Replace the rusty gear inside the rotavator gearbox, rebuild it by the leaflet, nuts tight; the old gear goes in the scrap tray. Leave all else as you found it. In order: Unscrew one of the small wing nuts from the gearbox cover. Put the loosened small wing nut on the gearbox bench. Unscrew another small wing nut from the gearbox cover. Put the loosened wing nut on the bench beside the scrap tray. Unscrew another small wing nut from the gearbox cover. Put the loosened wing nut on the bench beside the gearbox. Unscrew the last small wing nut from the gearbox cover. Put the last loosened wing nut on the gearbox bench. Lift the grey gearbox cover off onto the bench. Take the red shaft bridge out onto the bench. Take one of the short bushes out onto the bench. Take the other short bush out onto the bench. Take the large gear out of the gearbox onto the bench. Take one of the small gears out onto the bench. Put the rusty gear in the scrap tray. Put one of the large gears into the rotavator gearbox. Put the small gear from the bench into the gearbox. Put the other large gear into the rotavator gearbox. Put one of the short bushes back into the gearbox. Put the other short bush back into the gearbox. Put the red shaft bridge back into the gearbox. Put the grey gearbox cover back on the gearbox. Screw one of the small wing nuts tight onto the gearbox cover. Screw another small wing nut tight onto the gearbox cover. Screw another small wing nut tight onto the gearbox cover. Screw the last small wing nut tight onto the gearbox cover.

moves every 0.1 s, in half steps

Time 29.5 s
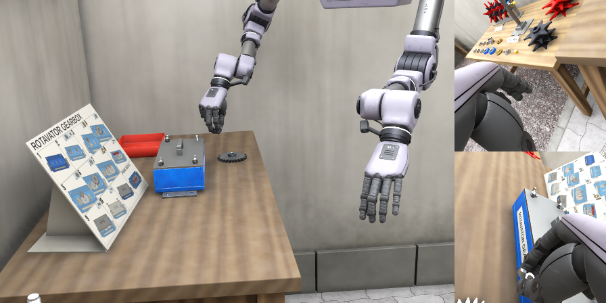C517 R487610666500600500453500412006t515535624i521554625m505558625r488543556l472540551e524528757 L572616510500600500555500583096t515512623i526395624m505394625r484394622l460398603e621560601

R597542472500514500500t500510497i500497499m500494497
R583566475500510500500
R568582480501506498500t500509497
R554584483501504498500
R535574490t501511497m500493497
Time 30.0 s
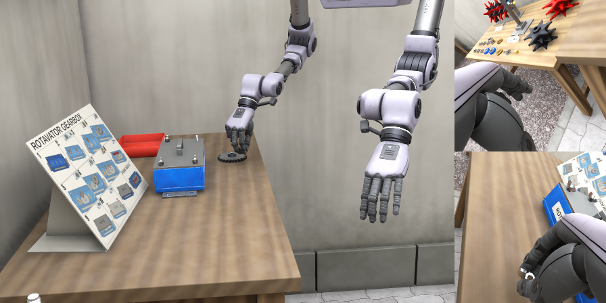C517 R506628661500600501446501416006t515535624i521554625m505558625r488543556l472540551e564550740 L572616509500600500555500583096t515512623i526395624m505394625r484394622l460398603e621560601

R519560496498502499500t501509497m500494497
R504540500t501511497m500493497
R500528500t500509497m500494497
R498512499
hold
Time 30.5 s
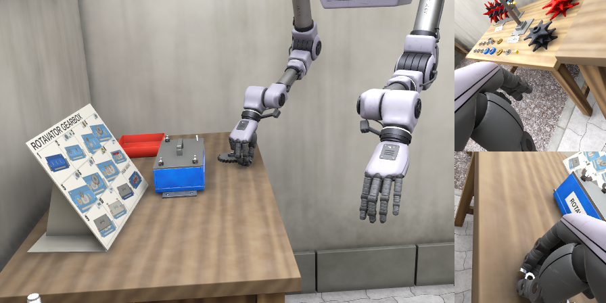C517 R507637660500600500446500416006t515535624i521554625m505558625r488543556l472540551e568553735 L572616509500600500555500583096t515512623i526395624m505394625r484394622l460398603e621560601

hold
hold
Rt500507498i500498499m500495498
Rt500502500i500499500m500498500
Rt500499500i500501500m500501500
hold
